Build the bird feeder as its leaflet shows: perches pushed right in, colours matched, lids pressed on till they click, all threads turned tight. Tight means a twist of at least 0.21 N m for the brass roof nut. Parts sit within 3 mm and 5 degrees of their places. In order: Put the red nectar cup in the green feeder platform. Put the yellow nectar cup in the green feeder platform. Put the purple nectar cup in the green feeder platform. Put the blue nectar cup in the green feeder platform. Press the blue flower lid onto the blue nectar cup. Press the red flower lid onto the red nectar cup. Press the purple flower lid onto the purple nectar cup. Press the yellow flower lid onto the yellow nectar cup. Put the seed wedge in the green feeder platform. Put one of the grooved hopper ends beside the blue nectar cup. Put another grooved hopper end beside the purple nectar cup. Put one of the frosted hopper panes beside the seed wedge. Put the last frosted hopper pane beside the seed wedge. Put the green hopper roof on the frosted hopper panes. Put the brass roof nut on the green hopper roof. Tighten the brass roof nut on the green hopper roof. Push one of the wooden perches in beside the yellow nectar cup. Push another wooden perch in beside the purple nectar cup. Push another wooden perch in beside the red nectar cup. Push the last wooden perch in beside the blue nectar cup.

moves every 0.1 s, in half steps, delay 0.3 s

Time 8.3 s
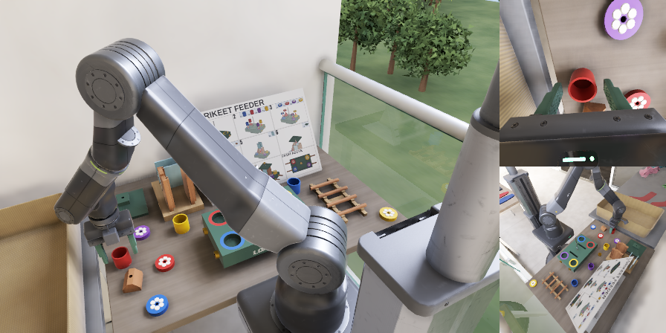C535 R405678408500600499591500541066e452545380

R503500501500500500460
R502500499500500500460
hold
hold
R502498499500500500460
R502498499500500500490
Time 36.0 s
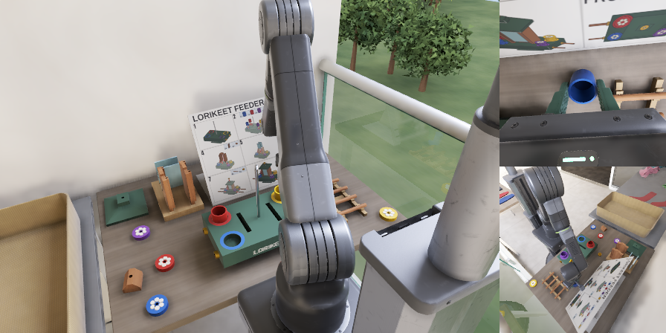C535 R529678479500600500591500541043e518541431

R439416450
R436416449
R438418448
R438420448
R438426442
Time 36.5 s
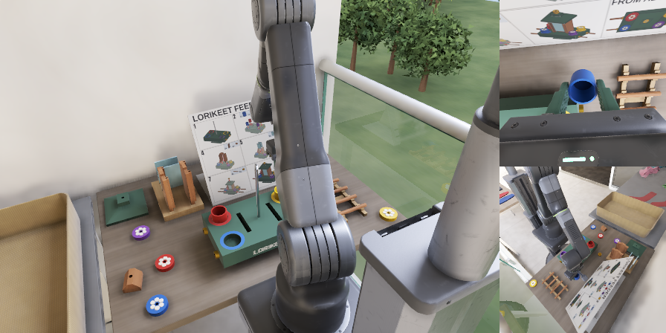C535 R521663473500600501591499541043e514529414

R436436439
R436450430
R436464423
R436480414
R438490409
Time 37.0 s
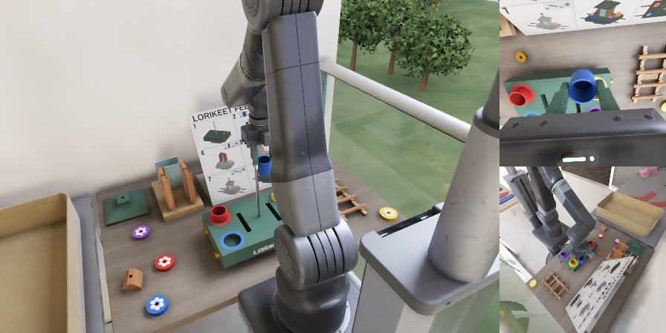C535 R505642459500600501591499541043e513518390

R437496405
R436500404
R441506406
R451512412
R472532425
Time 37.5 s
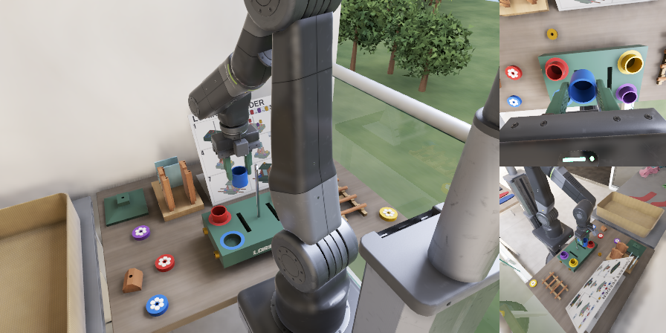C535 R486635434501600501591499541043e516515372

R495554439
R518570455
R529576467
R528560479
R519538489
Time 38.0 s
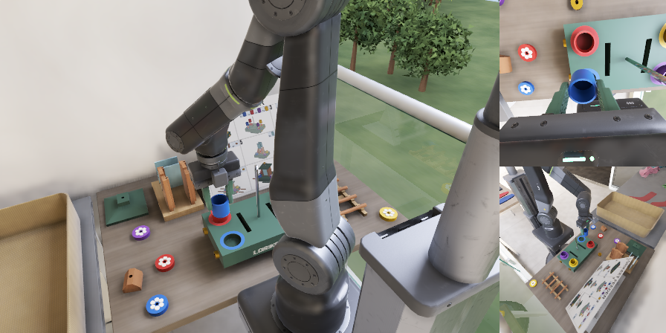C535 R476642413500600501591499541043e517514366

R509516496
R504504498
hold
hold
R500508500
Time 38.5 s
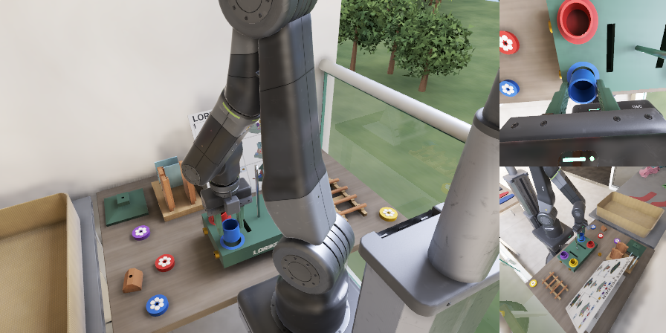C535 R482655407500600500591500541043e508516371

R502516499
R502520499
R502522499
R500524500
R500522500
R500514500
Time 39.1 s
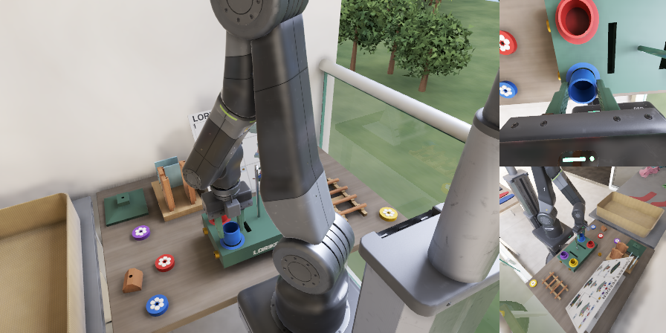C535 R482658407500600501591500541043e505516373

R502504499
hold
hold
hold
R500500500500500500515
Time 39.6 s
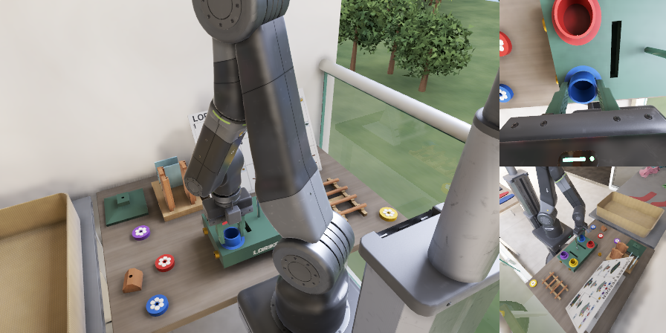C535 R482662407500600500591500541043e499518377

hold
hold
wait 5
R502484499
R499466498500500500514
R483452486
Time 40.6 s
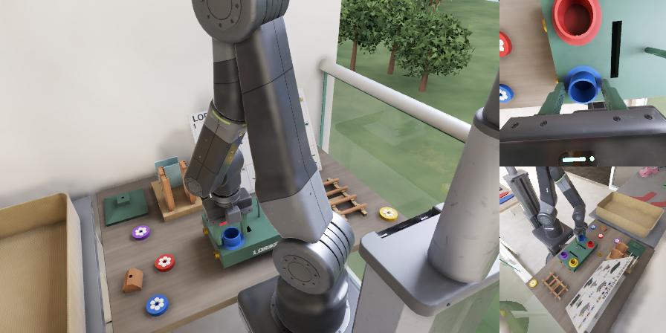C535 R482662407500600500591500541058e499518377

R464448472
R445460459
R431480452
R425510448
R426534445
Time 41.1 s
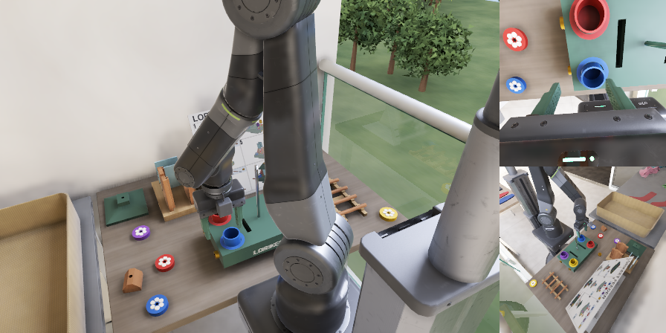C535 R476652403500600501591500541072e509515369

R427548447
R427554447
R428554446
R429554448
R433550453
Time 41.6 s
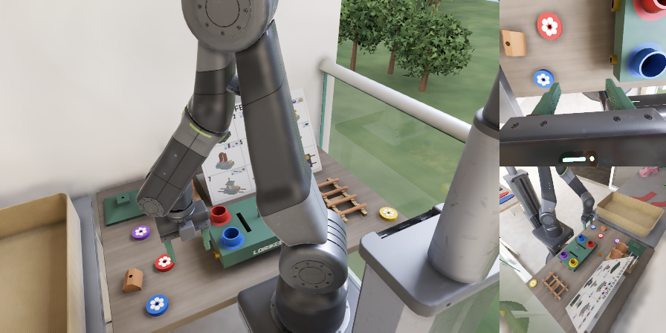C535 R457658389501600501591499541072e497518366

R442544458
R460532469
R477520482
R490508493
R497502499
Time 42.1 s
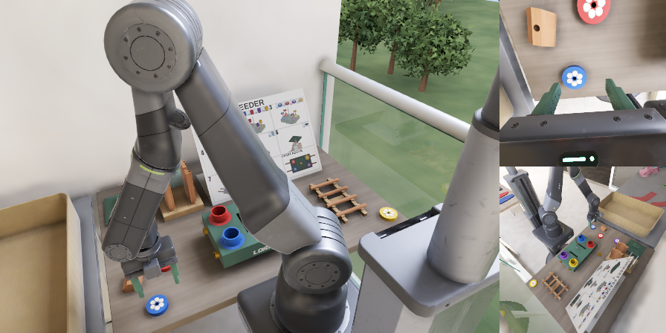C535 R439671376501600501591499541072e474527360

hold
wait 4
R503498503
hold
hold
R502500499
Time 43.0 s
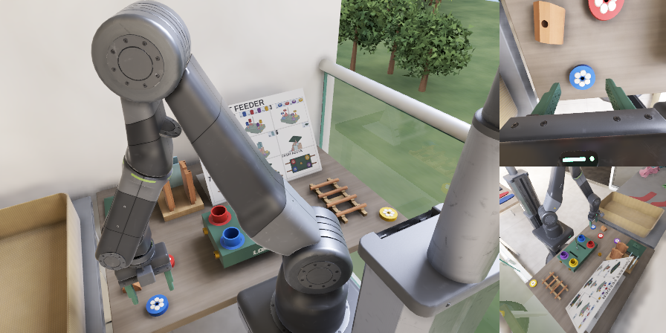C535 R437673375500600500591500541072e470529359

hold
R502504499
R502510499
R501522497
R501538497
R502546499
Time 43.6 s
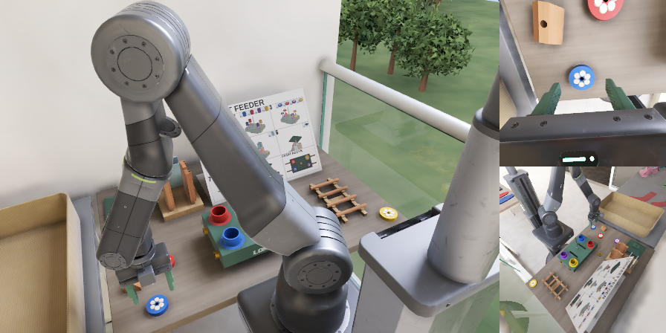C535 R437673375500600500591500541072e470529359

R500540500
R501526502
R503512501
hold
hold
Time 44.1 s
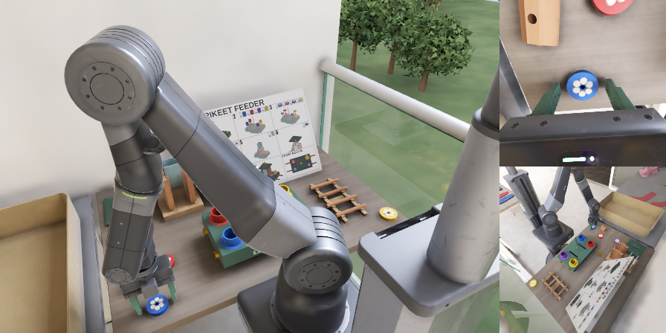C535 R437683374500600500591499541072e460536358

R500498500500500500460
R500498500500500500460
R500498500500500500460
R503498501498500501460
R503500501498500501490
R503500501500500500490
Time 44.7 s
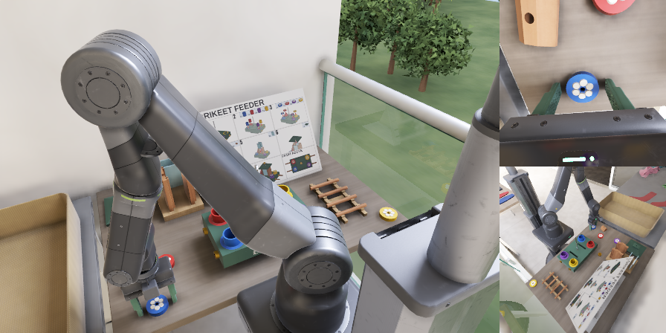C535 R437684374500600500591500541060e459537358

R502500499500500500490
hold
hold
hold
hold
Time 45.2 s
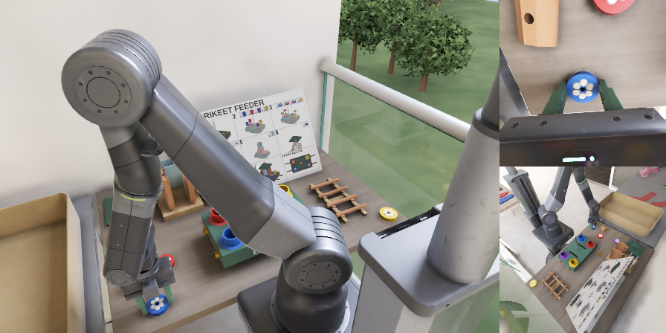C535 R437684374500600500591500541050e459537359

R503480501
R506460504
R528444518
R550438535
R564436546
R568438551
R570440550
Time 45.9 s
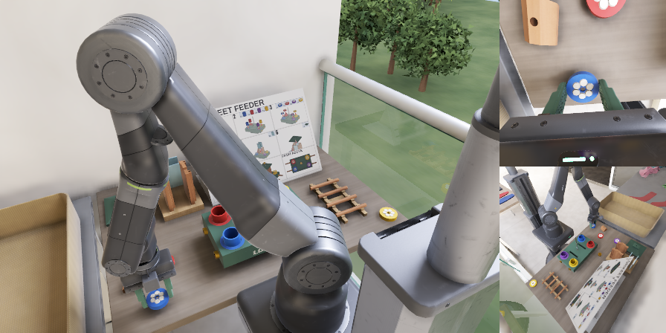C535 R439677376500600500591500541050e467531360

R570442550
R571442552
R571442552
R573454551
R573474551
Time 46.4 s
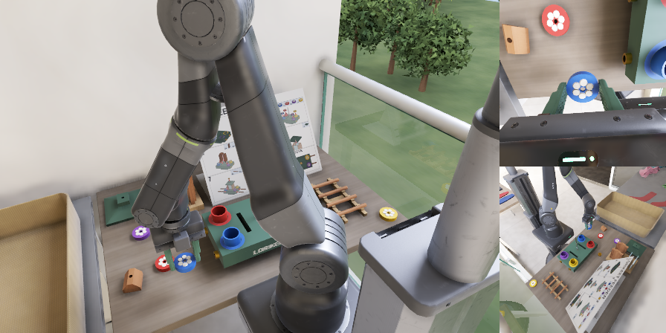C535 R457660389499600499591501541050e492519366

R569500553
R563518549
R546522535
R526514519
R510506507
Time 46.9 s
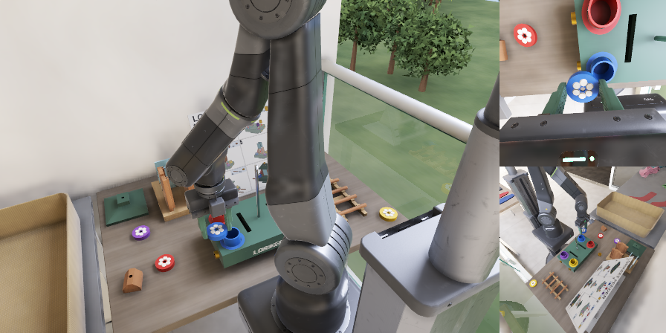C535 R476651402499600499591501541050e511515367

hold
R500500500
hold
hold
hold
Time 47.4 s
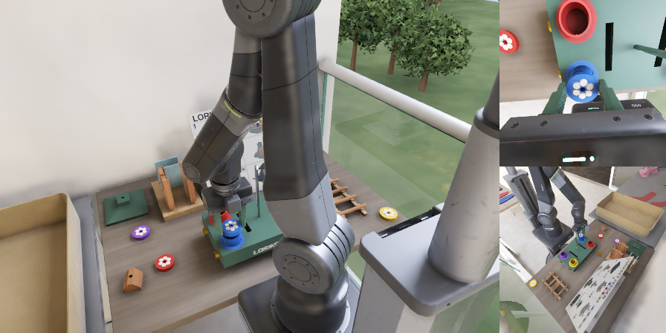C535 R482654407500600500591500541050e509515371

R500500500
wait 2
R498508501
R497516499
R499520498
R500520500
R502522499
R502520499
R502514499
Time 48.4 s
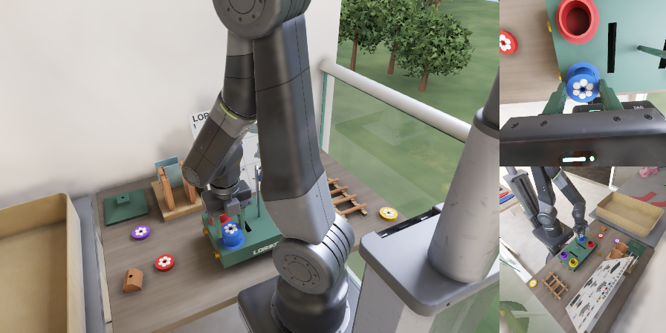C535 R482657407500600500591500541050e506516373

hold
hold
hold
R500506500500500500514
R500502500
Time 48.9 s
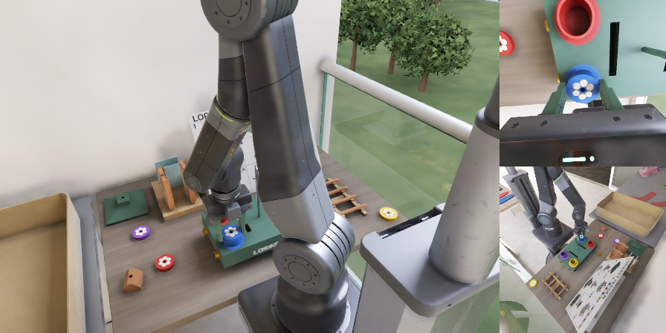C535 R482660407500600500591500542050e502517375

R500500500
hold
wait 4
R500484500
R496466500500500500508
R470454500
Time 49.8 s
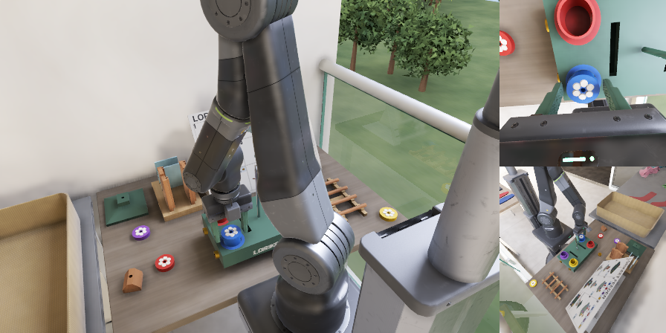C535 R482660407500600500591500542064e502517375

R441454500
R420478498
R414508498
R410536500
R412554499
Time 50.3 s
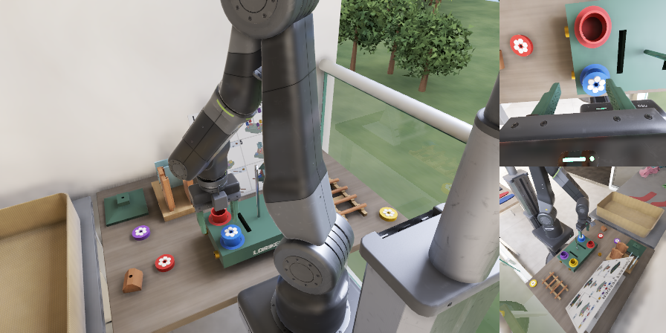C535 R473651407500600500591500542072e509515370

R414562498
R415560500
R421556500
R432550499
R452536499
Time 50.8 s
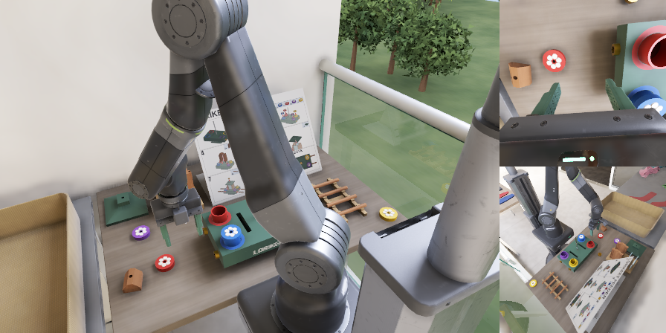C535 R449663407501600500591499542072e486522376

R471520499
R488508499
hold
hold
hold
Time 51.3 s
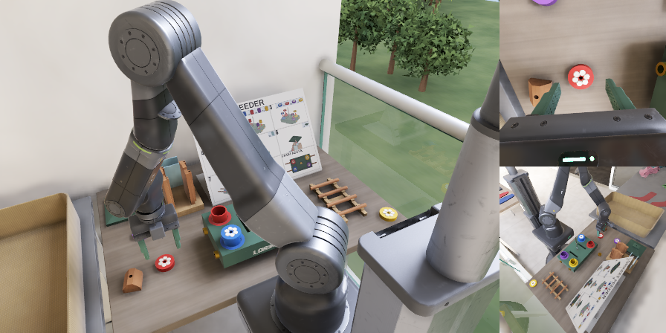C535 R435673407500600500591500542072e468532379

hold
hold
R504498500
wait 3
R502504499
R501514497
R498532496
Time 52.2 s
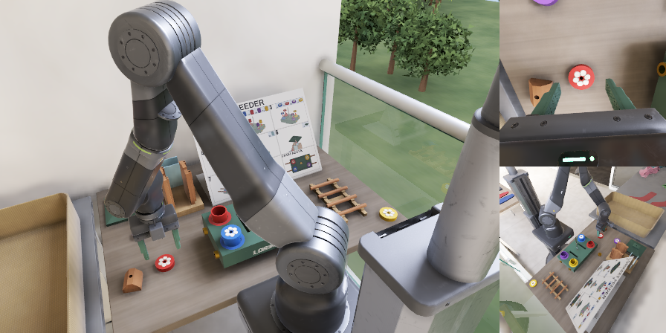C535 R435673407500600500591500542072e468532379

R499544498
R502544499
R502534499
R502518499
hold
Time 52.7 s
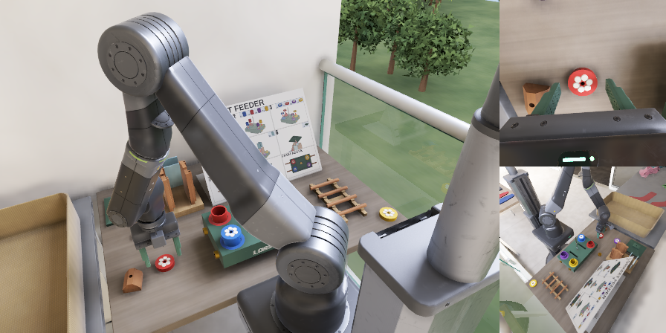C535 R435680406500600500591500542072e463536380

hold
R502498499500500500460
R502498499500500500460
R502498499500500500460
R502498499501500502460
R502500499501500502460
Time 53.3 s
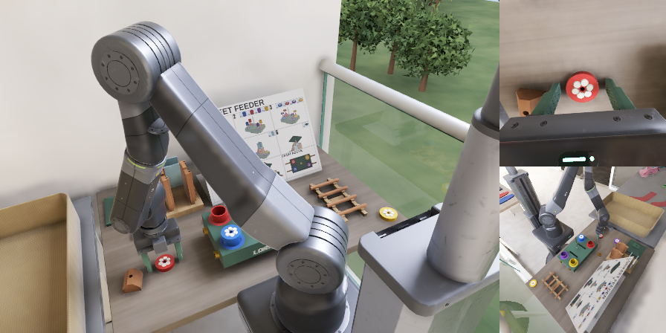C535 R435684406500600500591500542072e459539381

R503500501500500500490
R503500501500500500490
R502498499500500500490
hold
hold
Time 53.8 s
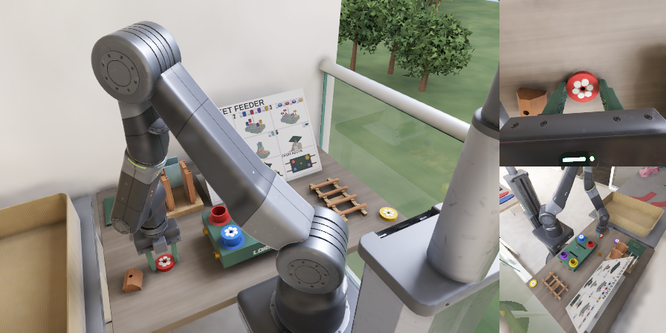C535 R435684406500600500591500542050e459539381

hold
R503500501
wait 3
R502478499
R508458503
R529440516
R550430529
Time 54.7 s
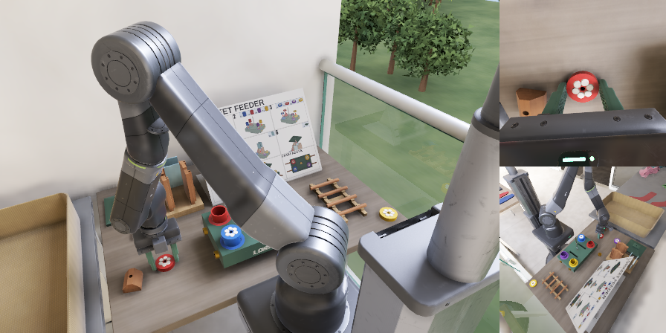C535 R435684406500600500591500542050e459539381

R564426535
R570428539
R570428539
R570430539
R570438541
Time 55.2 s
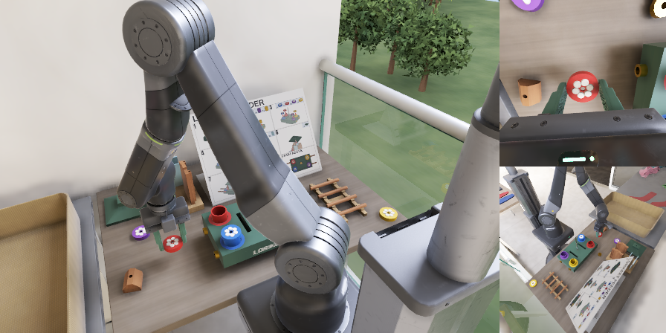C535 R444668411499600500591501542050e476528381

R570450541
R570482541
R566512541
R548522529
R526516515
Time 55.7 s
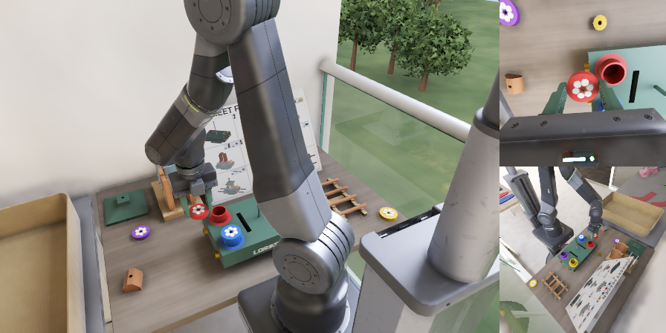C535 R462651422499600500591501542050e498519379

hold
hold
hold
hold
hold
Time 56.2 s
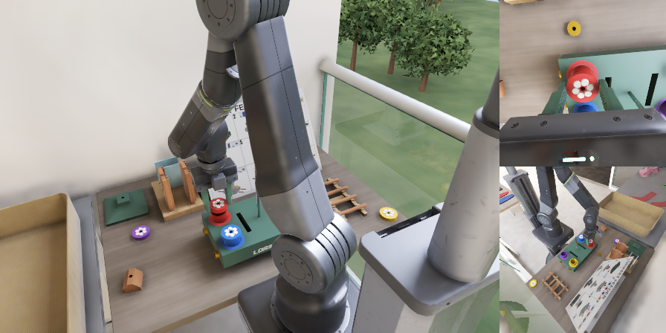C535 R473654429500600500591500542050e499519383

R500500500
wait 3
R502508499
R501516497
R499520498
R500520500
R502520499
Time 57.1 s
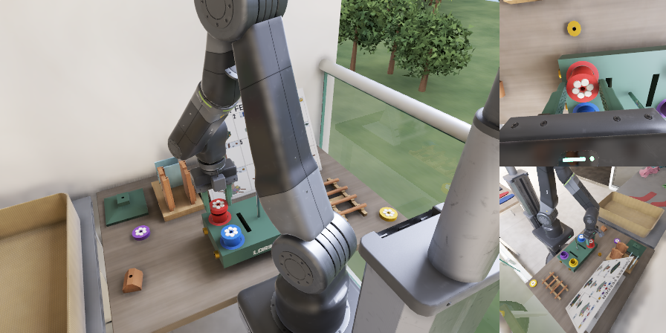C535 R472655429500600500591500542050e499520384

R502518499
R502512499
hold
hold
R502506499500500500514
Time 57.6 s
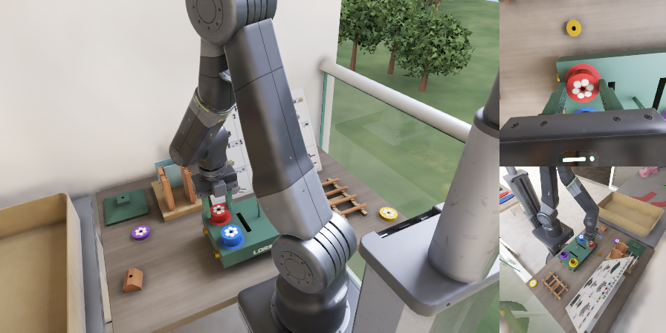C535 R472659429500600500591500542050e495521387

R502500499
hold
hold
hold
hold
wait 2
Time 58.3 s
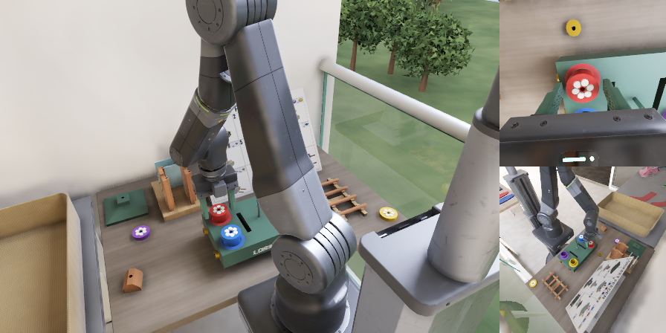C535 R472660429500600500591500542064e495522387

R500482500
R494464501500500500508
R466454502
R435456507
R414472509
R406494510
R404520511
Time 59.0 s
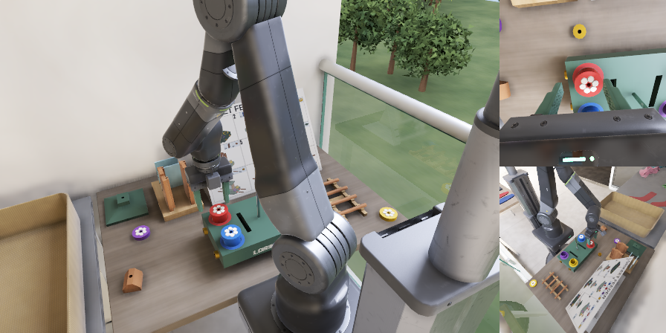C535 R469653429500600500591500542064e498520383

R407540512
R409550511
R406550510
R406550510
R409550511
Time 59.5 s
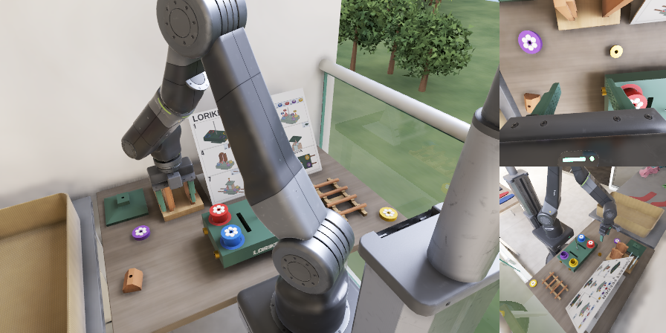C535 R442656432501600500591499542072e485525387

R417548510
R427542508
R448528505
R469516505
R488506503
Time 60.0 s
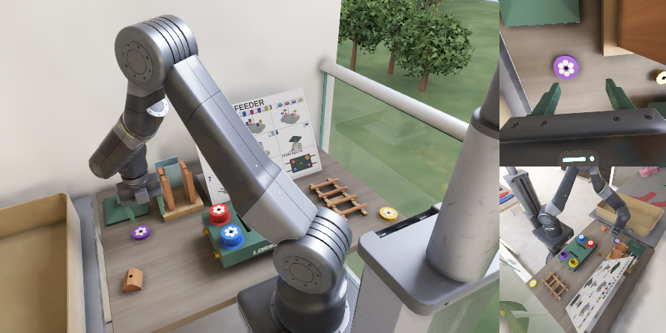C535 R418669435501600500591499542072e464539393

hold
hold
hold
R502498499
hold
hold
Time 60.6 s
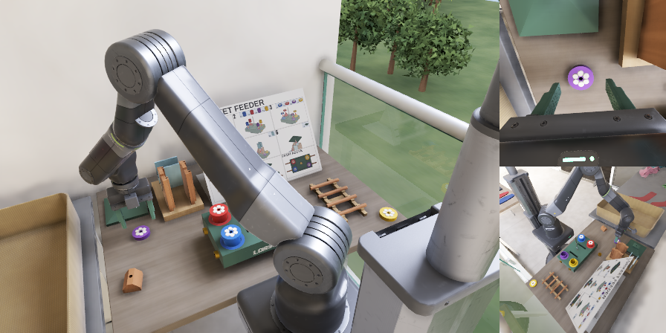C535 R411673436500600500591500542072e457545395

R504498498
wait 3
R501504497
R498514496
R498530495
R498542496
R501542497
R504534498
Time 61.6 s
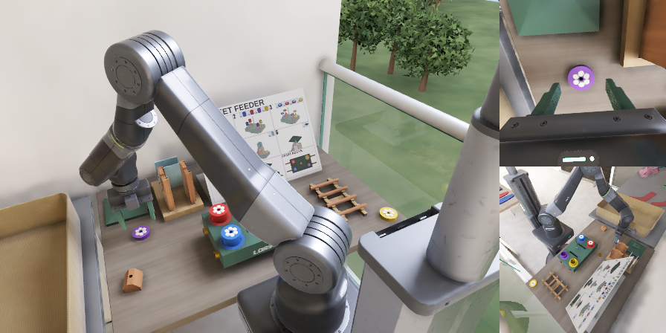C535 R411674436500600500591500542072e457546395

R504518498
R502506499
hold
R502498499500500500460
R502498499500500500460
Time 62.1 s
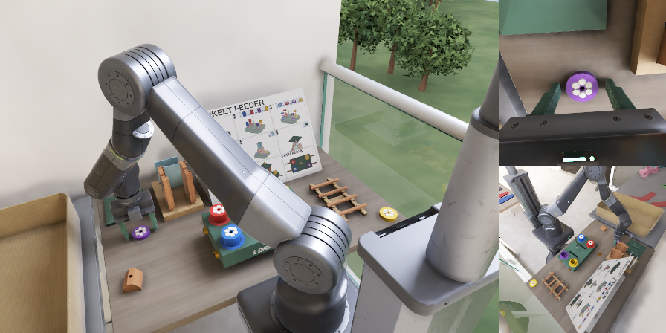C535 R411684435500600500591500542072e452551397

R502498499500500500460
hold
R502498499500500500460
R502498499500500500490
R502498499500500500490
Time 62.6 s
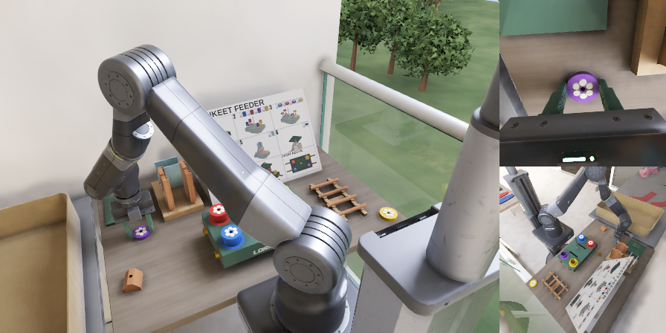C535 R411684435500600500591500542050e452552397

R502498499501500502490
hold
R504498498500500500500
hold
R502498499
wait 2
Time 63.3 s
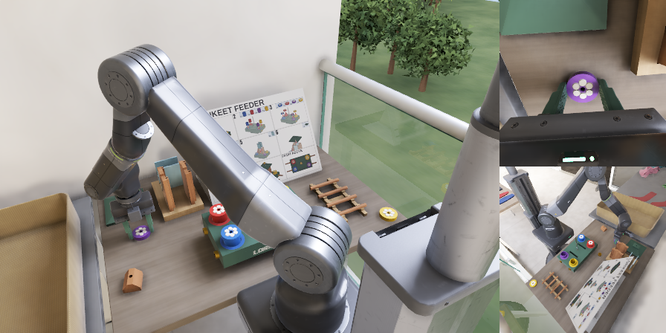C535 R411684435500600500591500542050e452551397

R504478498
R511456495
R538446481
R567448469
R585448459
R590450456
R590454456
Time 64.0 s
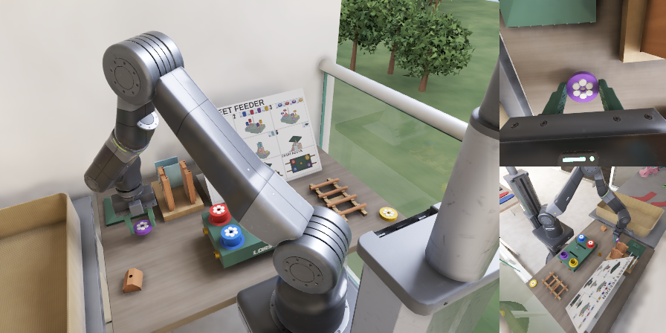C535 R414677433500600500591500542050e457546394

R591454458
R593454457
R592454455
R590454456
R590454456
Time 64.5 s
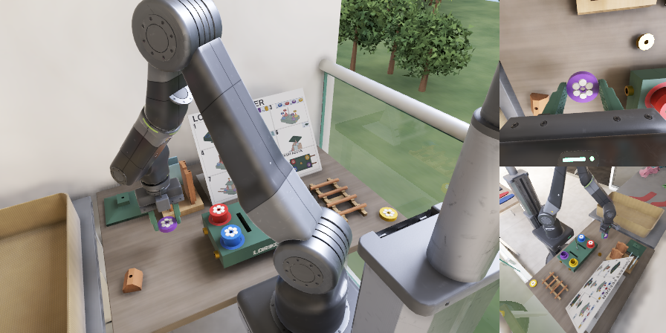C535 R437664422500600500591500542050e475529385

R593454457
R593454457
R590454456
R588454457
R590456461
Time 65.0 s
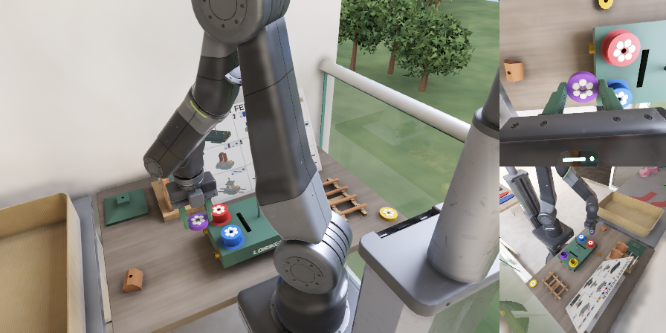C535 R464650410500600500591500542050e500518373

R590462465
R585472480
R582484497
R577500516
R574514535
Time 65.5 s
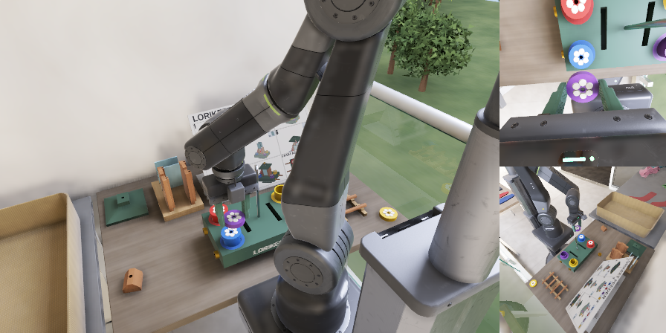C535 R488639399499600500591500542050e532514357

R570526555
R569536568
R569542577
R569544577
R564542572
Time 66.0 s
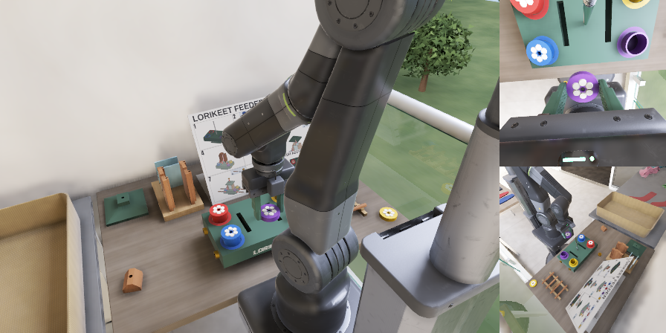C535 R508642407499600500591501542050e535515350

R559536564
R542526547
R526516530
R513508514
hold
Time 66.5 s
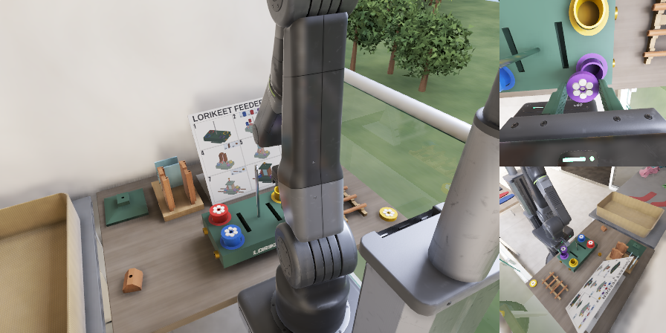C535 R525653425499600500591501541050e521515375

hold
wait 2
R499500503
hold
R498502501
hold
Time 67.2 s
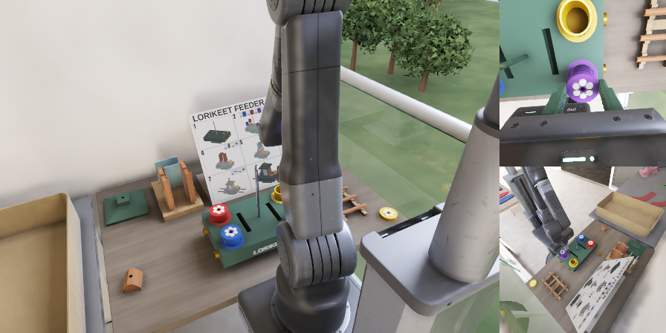C535 R527654427500600500591500542050e521516381

hold
hold
R499506498
R499514498
R498520501
R498520501
